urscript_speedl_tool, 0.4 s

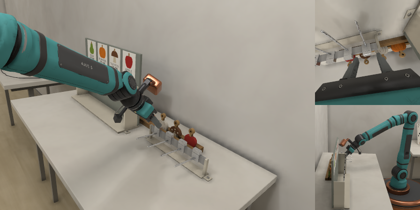R 11 401 810, 51 75 43, -65 0 76, 52. Camera 1271, 3 38 93, 100 -7 0

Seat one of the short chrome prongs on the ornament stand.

speedl(in_tool([0.005, 0.000, 0.056, 0.00, 0.00, 0.00]), a=5)
rq_move(134)
